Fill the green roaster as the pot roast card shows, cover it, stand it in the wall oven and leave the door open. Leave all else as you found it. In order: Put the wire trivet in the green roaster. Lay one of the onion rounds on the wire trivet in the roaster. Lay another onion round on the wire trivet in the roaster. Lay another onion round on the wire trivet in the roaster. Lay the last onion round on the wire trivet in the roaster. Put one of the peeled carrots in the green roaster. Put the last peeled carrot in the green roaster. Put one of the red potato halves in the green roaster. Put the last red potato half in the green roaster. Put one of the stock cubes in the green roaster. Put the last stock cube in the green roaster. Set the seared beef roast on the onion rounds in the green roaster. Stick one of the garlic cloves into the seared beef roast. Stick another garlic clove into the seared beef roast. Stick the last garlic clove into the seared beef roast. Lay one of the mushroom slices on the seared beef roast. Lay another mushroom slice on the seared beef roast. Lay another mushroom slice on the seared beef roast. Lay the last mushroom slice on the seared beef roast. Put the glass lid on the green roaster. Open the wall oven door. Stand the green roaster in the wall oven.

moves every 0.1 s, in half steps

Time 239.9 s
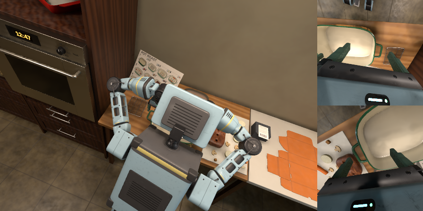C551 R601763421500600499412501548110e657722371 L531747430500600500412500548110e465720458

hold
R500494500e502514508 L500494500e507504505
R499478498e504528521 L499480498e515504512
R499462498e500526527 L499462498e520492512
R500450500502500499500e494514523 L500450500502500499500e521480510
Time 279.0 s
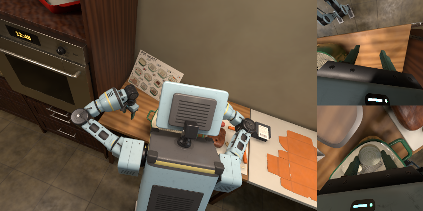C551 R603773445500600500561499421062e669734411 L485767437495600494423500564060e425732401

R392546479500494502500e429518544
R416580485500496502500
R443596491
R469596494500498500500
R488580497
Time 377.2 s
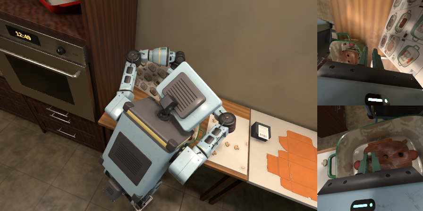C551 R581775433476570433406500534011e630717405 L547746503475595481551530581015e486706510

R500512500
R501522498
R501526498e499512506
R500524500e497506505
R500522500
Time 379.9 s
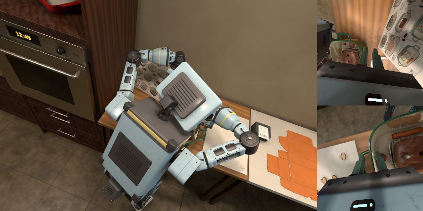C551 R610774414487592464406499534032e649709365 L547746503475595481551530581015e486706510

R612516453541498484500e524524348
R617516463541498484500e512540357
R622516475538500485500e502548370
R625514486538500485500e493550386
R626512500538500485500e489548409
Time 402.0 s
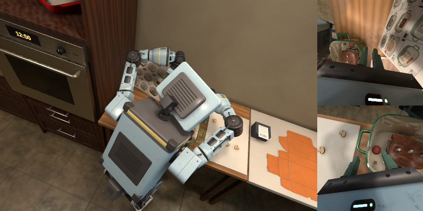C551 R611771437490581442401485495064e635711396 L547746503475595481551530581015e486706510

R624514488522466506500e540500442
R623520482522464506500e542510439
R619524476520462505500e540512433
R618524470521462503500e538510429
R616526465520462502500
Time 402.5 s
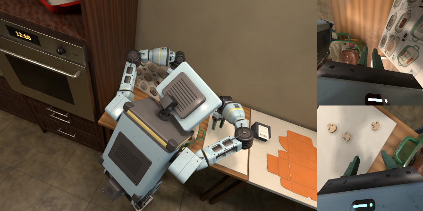C551 R646776431503592460411484456064e646713379 L547746503475595481551530581015e486706510

R612528460518462501500
R610534456518462501500
R609534454519462499500
R605534452517462498500
R598534452515464497500
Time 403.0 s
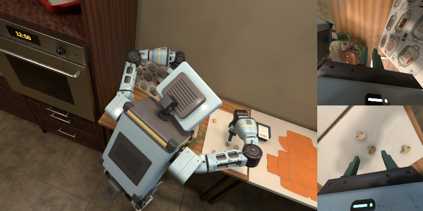C551 R675785419514597479432494427064e654720357 L547746503475595481551530581015e486706510

R588530458514468499500
R566522468510476499500
R541514480505484498500
R518506492
R504502500503498499500
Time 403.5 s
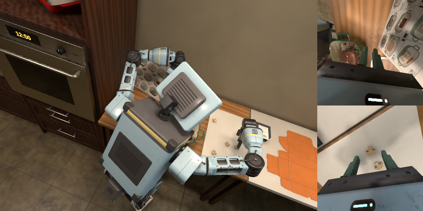C551 R688790412517598488445499417064e655725347 L547746503475595481551530581015e486706510

R499500502
hold
R500500500500500500497
R500512500500500500496e499498502
R501526498500498500500e501502503
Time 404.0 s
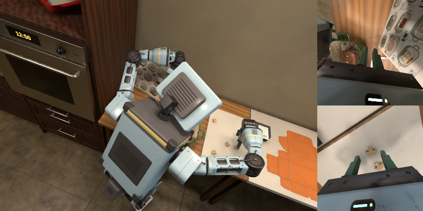C551 R688791413517598489445500417060e655725346 L547746503475595481551530581015e486706510

R501544498500496500497
R501558498500494500500
R502554497498494499497
R501534498500496500500
R500516500500498500497
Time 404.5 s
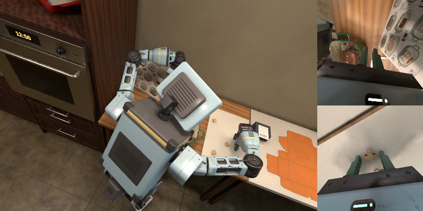C551 R688803412518598489449500414051e656729347 L547746503475595481551530581015e486706510

hold
hold
R500500500500500500497
hold
R500500500500500500497
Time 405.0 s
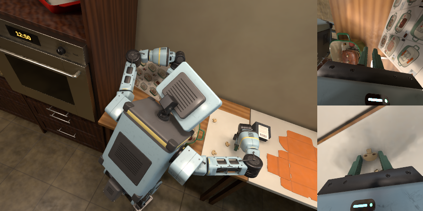C551 R688803412518598489449500414045e656730347 L547746503475595481551530581015e486706510

hold
R500500500500500500497
hold
R500500500500500500497
hold
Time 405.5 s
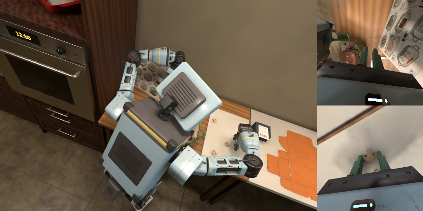C551 R688803412518598489449500414040e656730347 L547746503475595481551530581015e486706510

hold
hold
R500484500500500500497
R495462502500502500496
R480434511502508501500e498470499
R461416524502516501500e493460508
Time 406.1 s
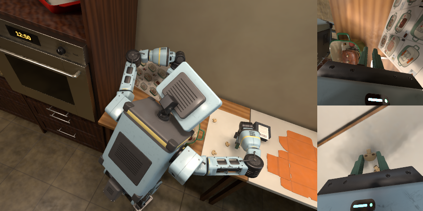C551 R687796413517598489447500415037e655727347 L547746503475595481551530581015e486705510

R433420540502526501500e492458526
R410440553502536501500e492468542
R398454559502542501500e491474552
R392460561501544503500e487470559
R390466557501544503500e484470560
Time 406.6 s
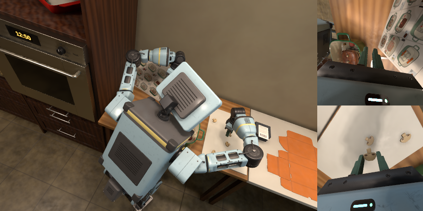C551 R663779426512598486422501437036e653718358 L547746503475595481551530581015e486706510

R388468552502546501500e483474559
R384474547502546501500e481476554
R381476540501546503500e476474558
R377480534501546503500e475474552
R375484526500546500500e473476551
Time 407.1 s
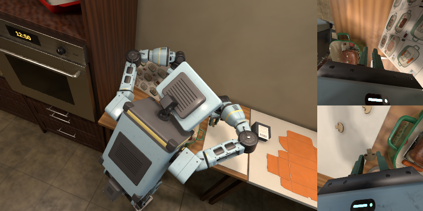C551 R632772438505598483403500475036e647710373 L547747503475595481551530581015e486706510

R375488519500546500500e470478552
R372492515499546502500e468476548
R372498508499546502500e465478549
R371502505499546502500e462480550
R376516503499544502500e461486552
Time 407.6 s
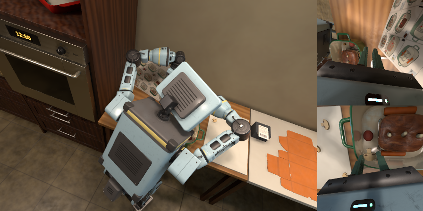C551 R597770441498598481401501517036e638704387 L547746503475595481551530581015e486706510

R388536503497540501500e464496551
R424558501499526502500e475512544
R461568501499514502500e489524531
R487552502
R497532501501502503513
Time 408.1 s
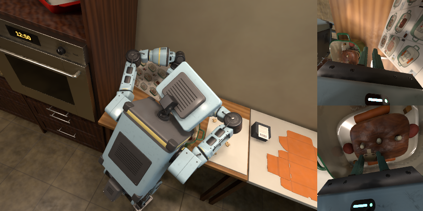C551 R580784442493598480407501537036e632707397 L547747503475595481551530581015e486706510

R500512500502500501500
hold
hold
R502500501
hold
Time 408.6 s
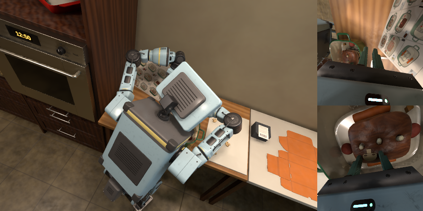C551 R580785442493598481407501537049e632707397 L547746503475595481551530581015e486706510

hold
hold
R500486500
R503468502500498500500
R521444507502492501500
R542430515503482502515
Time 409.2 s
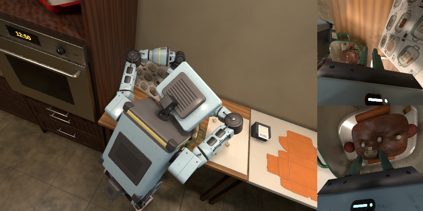C551 R581781442493598481407500536049e633705395 L547746503475595481551530581015e486706510

R575444526505470503500e518490469
R598474535508460502500e523506472
R611496540510456503500e528526479
R613508541510454503500e529536482
R613518541508454502500e522536489
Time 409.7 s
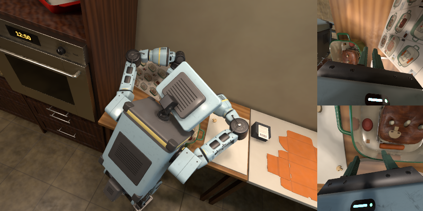C551 R607771452495599487400495500064e639709388 L547746503475595481551530581015e486705510

R610526542509454500500e517536494
R610530542510454499500e514538499
R608538541509454500500e509540508
R606542540509456500500e506538510
R602548539510458499500
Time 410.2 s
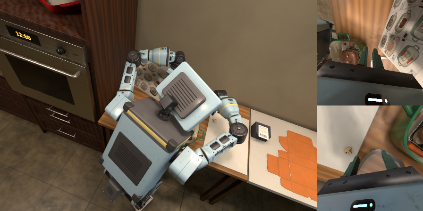C551 R636780462498600494409495459064e643719389 L547746503475595481551530581015e486705510

R594548537508460498500
R586546535508462498500
R563532527506472497500
R540520515504482498500
R518510508
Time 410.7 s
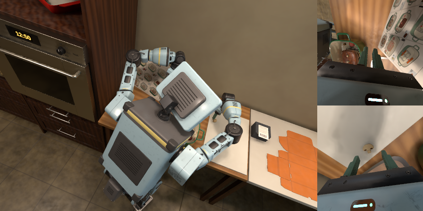C551 R656790469500600499425499434064e641729395 L547746503475595481551530581015e486705510

hold
hold
hold
R499510502502500501497
R500526500502498501496
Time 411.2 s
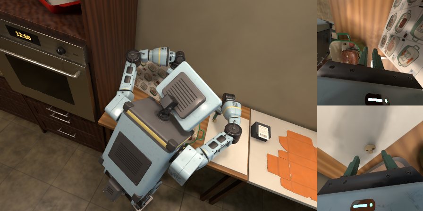C551 R656791470500600500425500434064e641729395 L547746503475595481551530581015e486705510

R500548500
R501558498501498498497e503522499
R500552500
R498534499502498501497
R500516500
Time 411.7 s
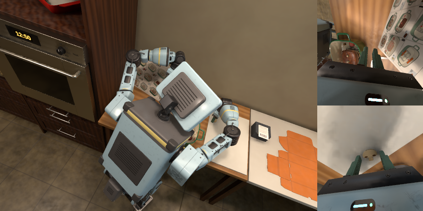C551 R656803470500600500426500432054e642735395 L547746503475595481551530581015e486705510

R501506498500498500497
hold
R500500500500500500497
hold
R500500500500500500497
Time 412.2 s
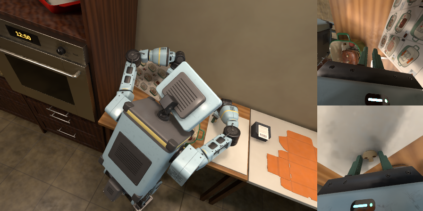C551 R656804469500600501427500432048e642736395 L547746503475595481551530581015e486705510

hold
R500500500500500500497
hold
R500500500500500500497
hold
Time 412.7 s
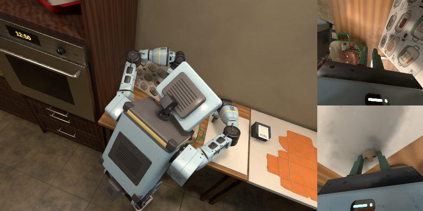C551 R656804469500600501427500432041e642736395 L547746503475595481551530581015e486705510

hold
hold
R500484500500500500497
R498464499500500500496
R489434496500494500500
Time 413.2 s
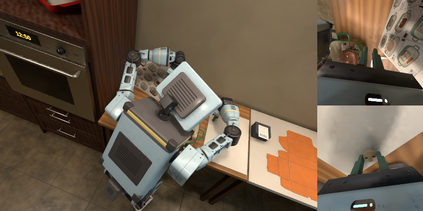C551 R656799469500600500427500432037e642734394 L547746503475595481551530581015e486705510

R471416490500484500500e506448481
R441422478500466500500
R412440469500448500500
R395454461500438500500
R392460459498434499500e506468473 Le500500500
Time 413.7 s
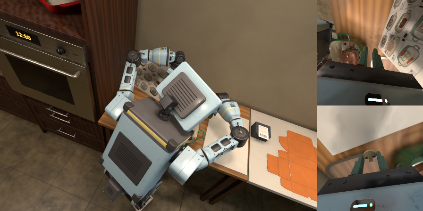C551 R636781462500600501461501408037e645722386 L547746503475595481551530581015e486706510

R389464460497434501500e502470480
R386468461499434502500e498476492
R387472459499432502500e496478495
R386476458497432501500e491482508
R385480460497432501500e486482517
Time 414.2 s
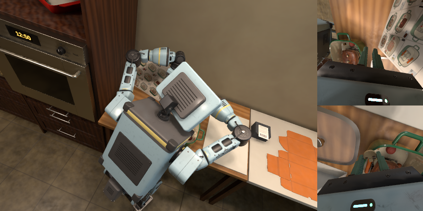C551 R606773451500600500522500402037e644715384 L547746503475595481551530581015e486706510

R383484459499432502500
R383490459499432502500
R383492459500432500500
R383496459500432500500e463488548
R386502458499432502500e459492553
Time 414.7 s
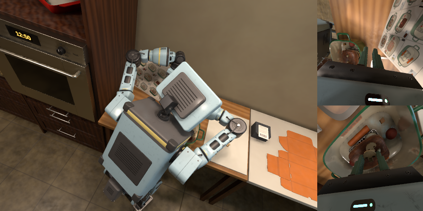C551 R578771441500600501571500430037e638712393 L547746503475595481551530581015e486706510

R393520462499436502500e456504558
R407540466499446502500e455518559
R443556479499466502500e472524542
R479564493e489532524
R498552499
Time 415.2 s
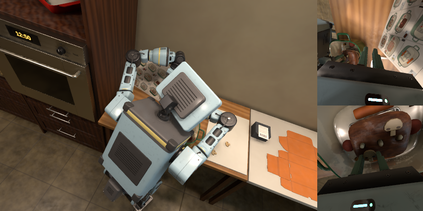C551 R558782434500600500593500463037e629717405 L547747503475595481551530581015e486706510

R500528500500500500512
R500510500
R500504500
hold
hold
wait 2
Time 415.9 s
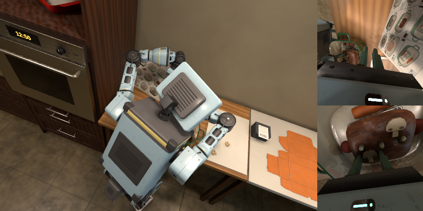C551 R559786434500600500593500463049e629719406 L547746503475595481551530581015e486706510

R500484500
R506464501500502500500
R526440503501508498500
R553428505501516498516
R587444508502526497500e544474435
